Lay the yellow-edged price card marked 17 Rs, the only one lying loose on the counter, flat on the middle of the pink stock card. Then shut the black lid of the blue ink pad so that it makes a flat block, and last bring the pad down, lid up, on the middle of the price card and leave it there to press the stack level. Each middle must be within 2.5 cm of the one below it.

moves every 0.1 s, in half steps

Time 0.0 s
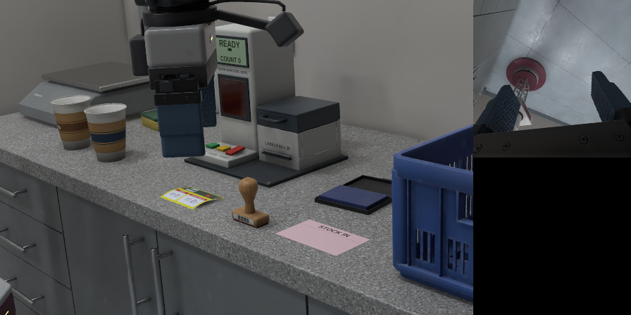C517 R483547427500600500492500400094e370453527

hold
R499502516500488500500
R500504542500466500500
R500506573497452499500
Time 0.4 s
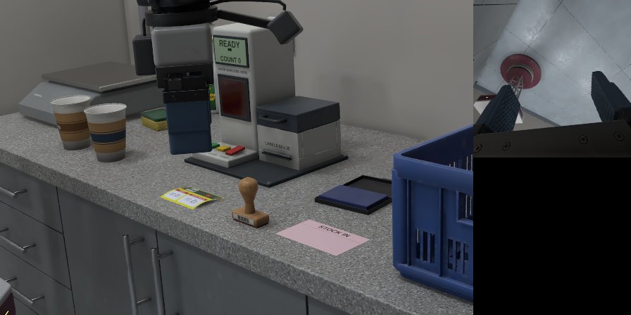C517 R483547433500600500508500400094e369452529

R502508599497448499460
R501510617497450499460
R501510626497450499460
R500510629500448500460
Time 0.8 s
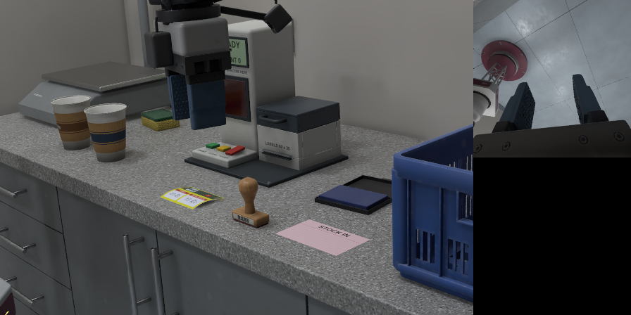C517 R483549458501600498544497410044e362449541

R501512631500448500460
R501512631500450500463
R500512631499450498500
R501516631499448498500
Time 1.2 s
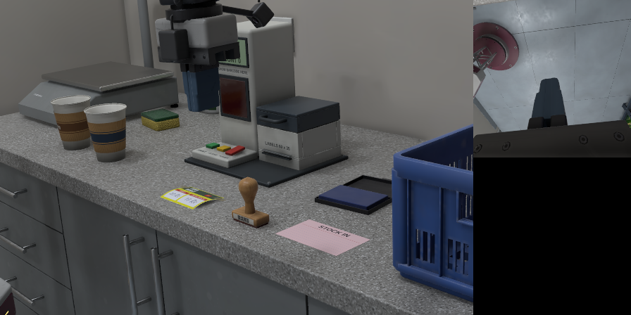C517 R483552486503600497574496433000e353446551

R501518631499448498500
R501522631500448500500
R500524629502450499500
R500528629501450497500
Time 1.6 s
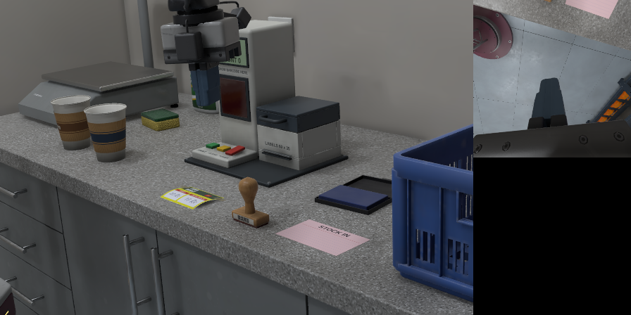C517 R484557513504600498593495465000e346445558

R502532628501448497500
R501538626502448499500
R503544625502450499500
R501552622501450497500
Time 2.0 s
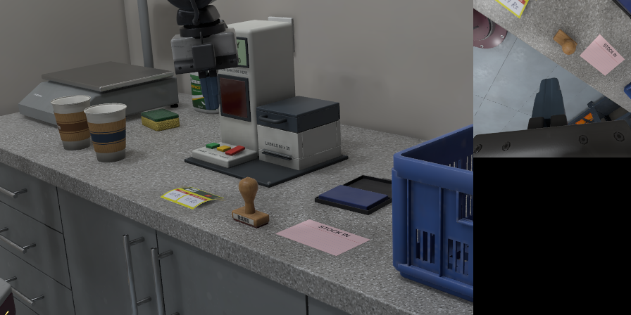C517 R484566540506600500600494502000e343445562

R501560617501448497500
R502570610501448497500
R503580601502450499500
R503586583502450499500
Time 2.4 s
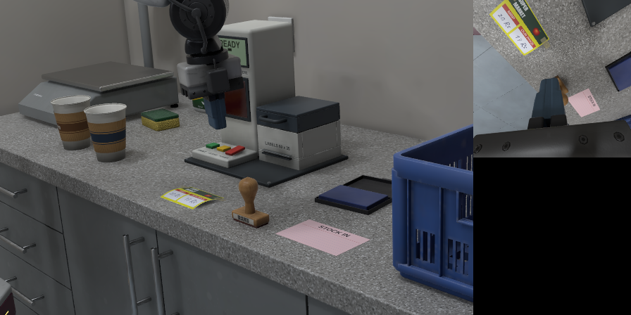C517 R484580562507600502592493538000e347447564

R502590564504448498500
R501584544504454498500
R502574526502462499500
R503562514502476499500
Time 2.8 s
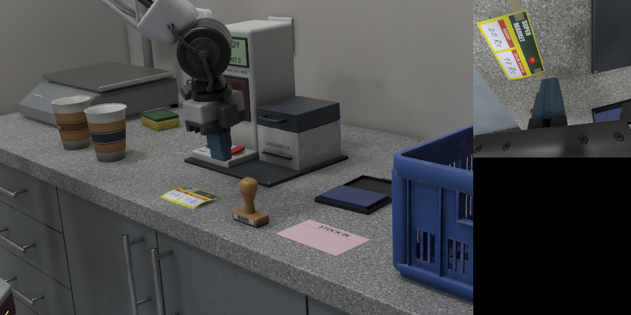C517 R484597570506600505576492565000e357450565

R501550506
R499532503
hold
hold
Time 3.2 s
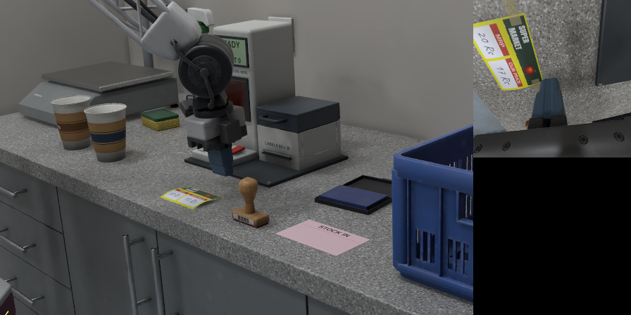C517 R484603571506600506575491566000e362451565

R502502499
R502514499
R504526498500502500500
R504534498
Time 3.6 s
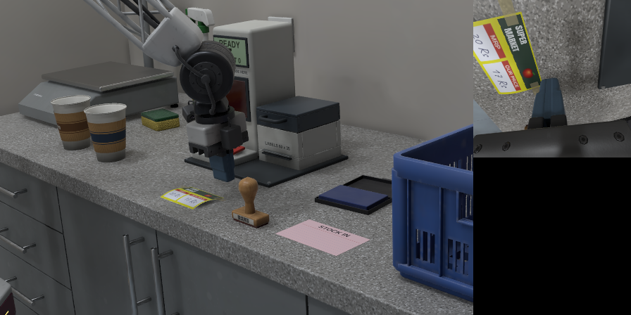C517 R485606570506600506575491565000e364452565

R503538501500502500500
R503532501
R500524500500502500500
R500514500
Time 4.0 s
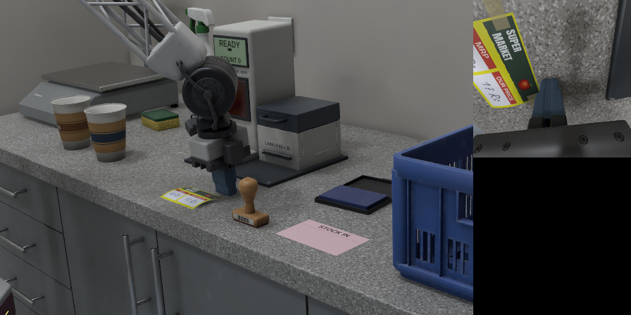C517 R485612571506600506576492565000e369454565

R500508500
R500504500
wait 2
R496504495
R491502491500502500500
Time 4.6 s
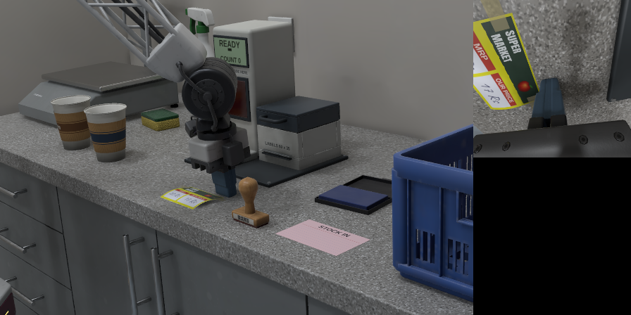C517 R485613570506600506576491564000e369454565

R482502482500516500500
R474502475500530500500
R468502471500538500500
R468502471500540500500
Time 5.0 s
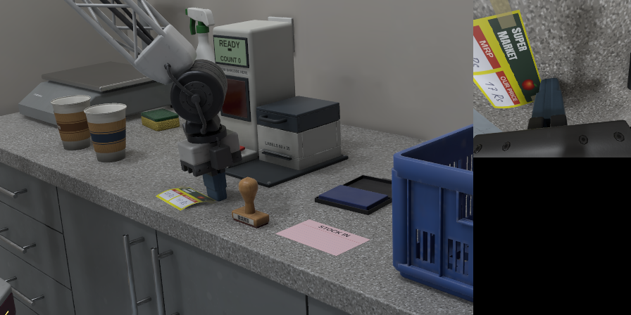C517 R480613566508600505586491550000e365453564

R465502475500540500500
R465502479500538500500
R464502482500538500500
R461502483501540502500
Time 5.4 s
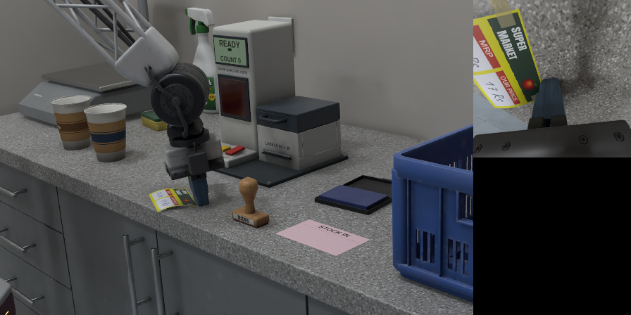C517 R473613561509600502597491524000e358452564

R460502486501540502500
R461502488499538503500
R460502491498538501500
R458504496500538500500
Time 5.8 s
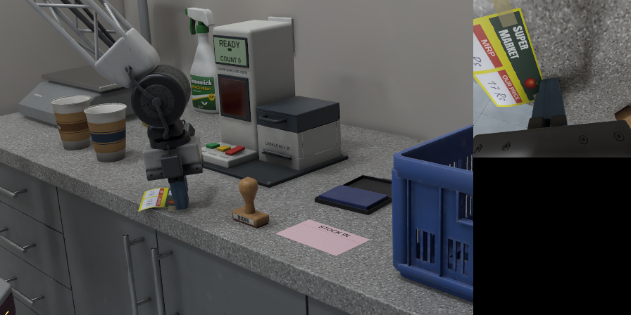C517 R465613559509600499600491495000e351451564

R457504499500540500500
R458504500501540502500e474492502
R458506505501538502500
R460506509500538500500
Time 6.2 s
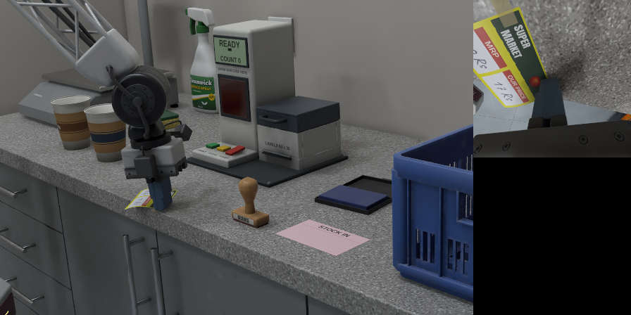C517 R457613559509600497594491467000e345449564

R459504511500538500500
R460504513501540502500
R460504515501540502500
R462504518501538502500
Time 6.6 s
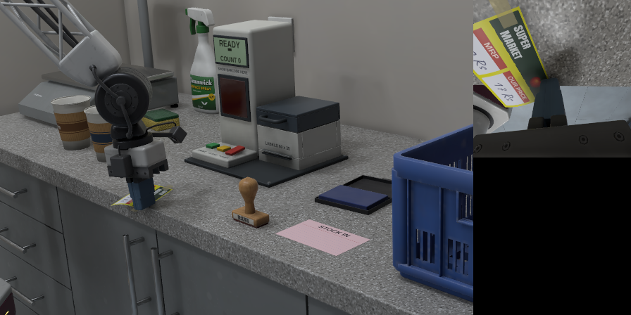C517 R448613561507600495581491442000e337449565

R464504522500538500500
R468502522500536500500
R482490513500522500500
R493480504499508503540
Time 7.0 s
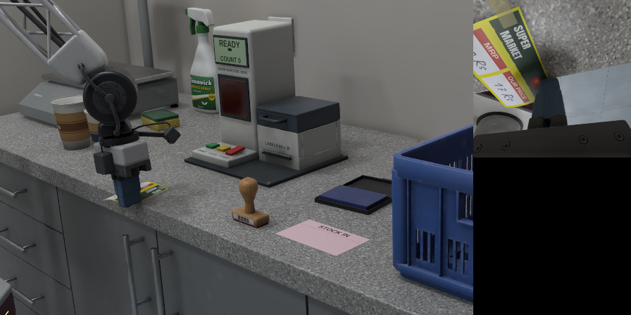C517 R442612565506600493565491424000e331449565

R492474506500502509540
R485478514498500514540
R476486523497500517540
R469494528497500517540
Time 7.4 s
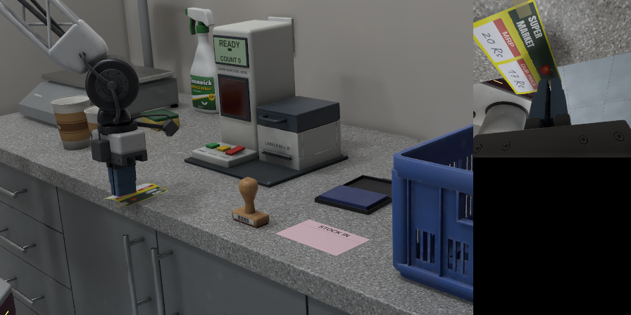C517 R439608568498600492565495424010e329448565

R467498527498500514540
R472500525499500512540
R483500515499500507540
R494500505499500503531
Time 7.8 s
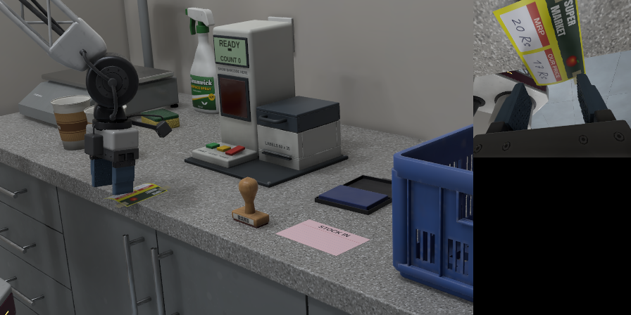C517 R433607572490599491565500424068e328447565

hold
hold
hold
R503512488500492500497
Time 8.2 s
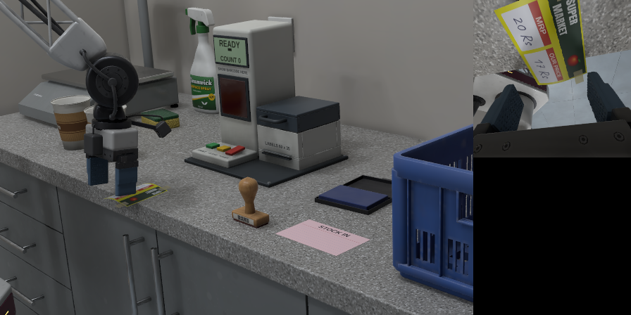C517 R433608572490599491565500424084e328447565

R502526477500486500500
R501532479500484500500
R502528490500486500497
R503518496
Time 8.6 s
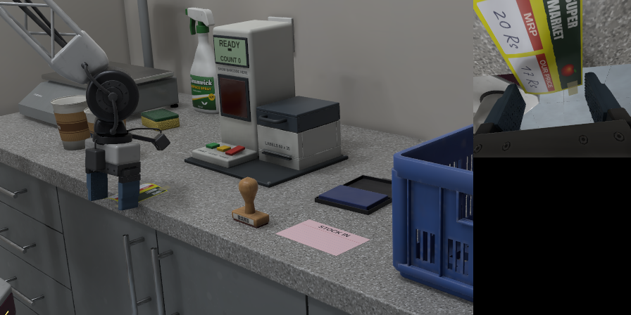C517 R434614569490599490573500432078e333448565

R501510497500496500497
hold
R500502500500500500497
hold
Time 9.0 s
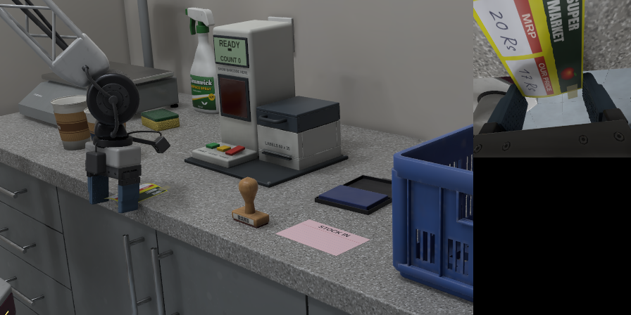C517 R434615568490599490573500432072e334448565

R500500500500500500497
hold
hold
R504482500500500500497
R511462499500502500500
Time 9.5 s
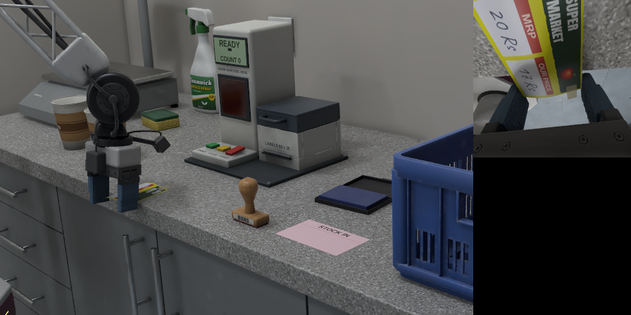C517 R434613568490599490574500432069e334448565

R528444493500506500500
R545434487500512500500
R562430485500526500497
R572434483500542500496
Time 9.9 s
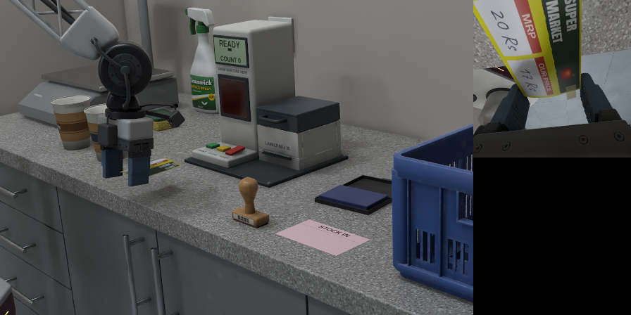C517 R443600566490599491566500425067e331447565

R580442477500552500509
R583450470500552500497
R586460462500552500500
R587470455500552500500
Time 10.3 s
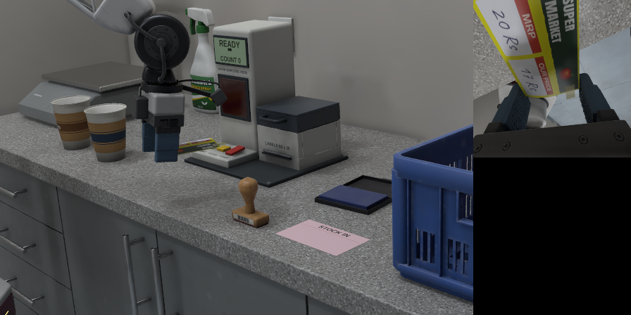C517 R460589560487599495534500406066e341446564

R586484449500552500500
R585492445500552500497
R562498459499538498500
R528500480499518498497
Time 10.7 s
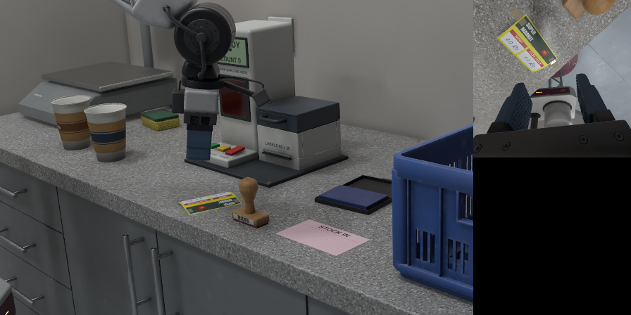C517 R476587550486599500499500400059e356448562

hold
R500500500500500500497
hold
R500500500500498500497
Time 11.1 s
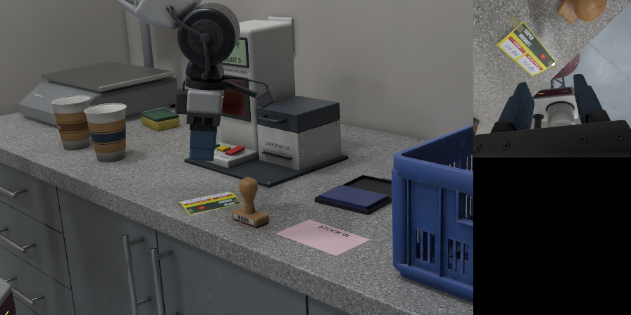C517 R477587549486599501497500400053e356448562

hold
R498500501500500500497
R500500500
R502500499500500500497
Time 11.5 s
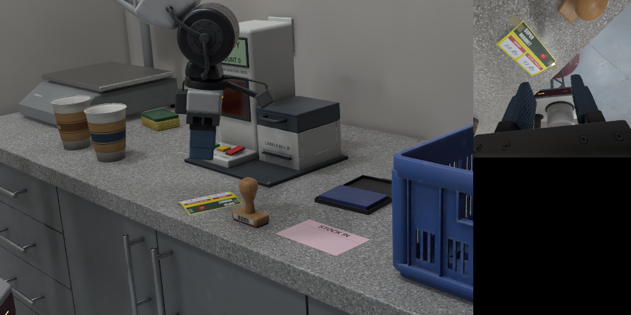C517 R477587549486599501498500400047e356448562

hold
R500500500500500500460
R507508510499490498460
R518518523499476494469
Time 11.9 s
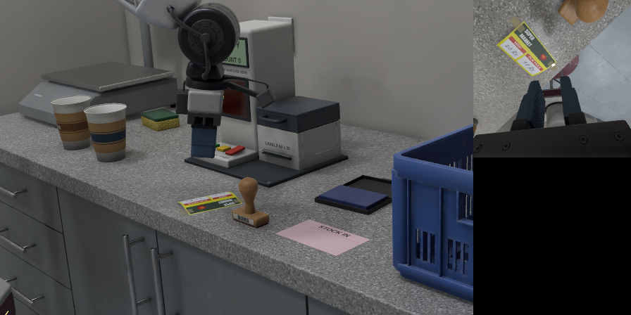C517 R478587550487599500500500400016e357448562

R531528536500472491500
R540538550500474491500
R546546558501476493500
R549548560503476492500
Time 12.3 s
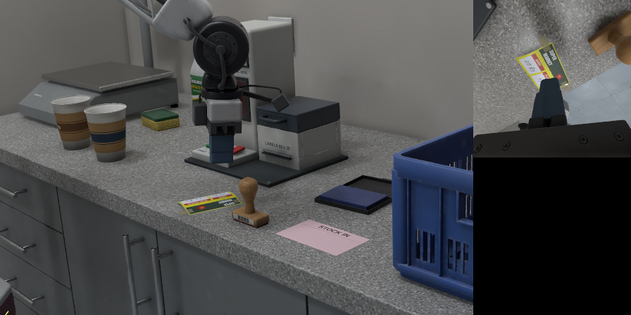C517 R484594558492600498518499402000e365451564

R544550554505476491500
R534552543505476491500
R523552529503480492500
R515548517501484493500
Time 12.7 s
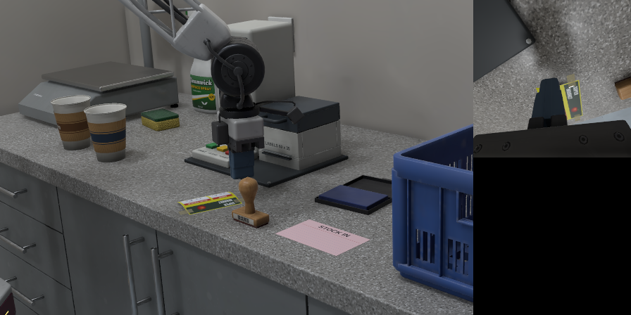C517 R493604568498600499534500406000e375454566

R508540507
R502532504
R496520500
R488508495500498500500
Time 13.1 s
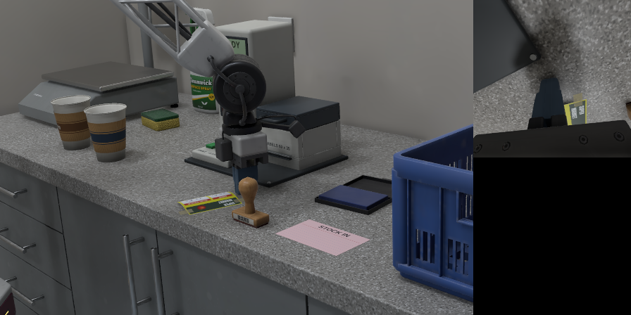C517 R494613570500600500539500408000e379456566

R479500493500494500500
R470498493500488500500
R465500492500484500500
R465500492500484500500
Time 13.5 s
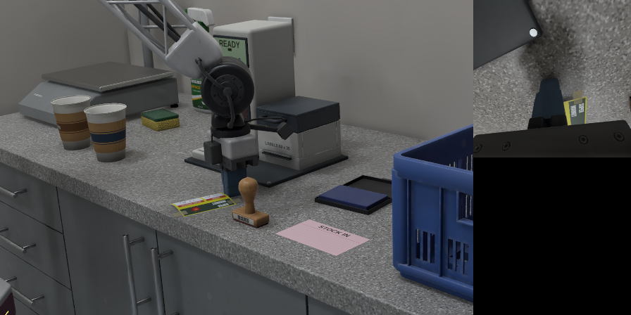C517 R488613568500600500546500411000e375455566

R465500492500484500500
R465500492500484500500
R477498493500488500500
R489500496
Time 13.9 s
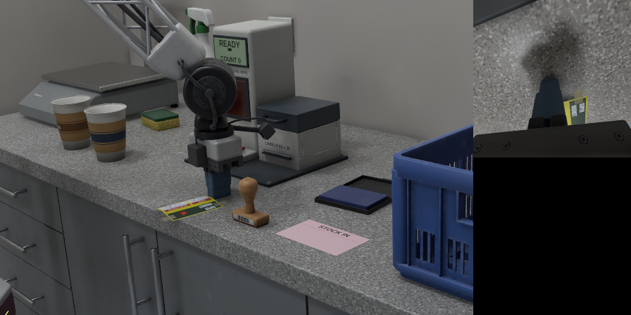C517 R482613567500600500555499417000e369453565

hold
hold
R490500498500494500500
R479500494500488500500
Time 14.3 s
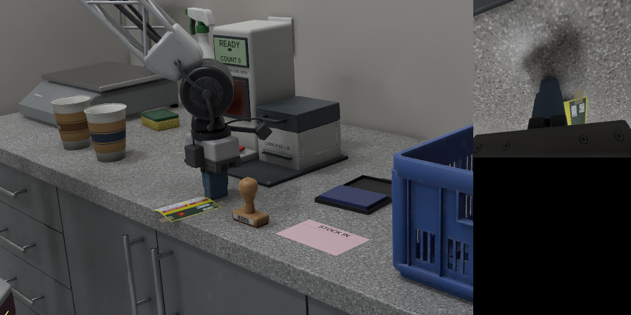C517 R480613566500600500558500419000e369453565

R476500492500486500500
R478500491500486500500
R480500492500488500500
R486498494501492502500
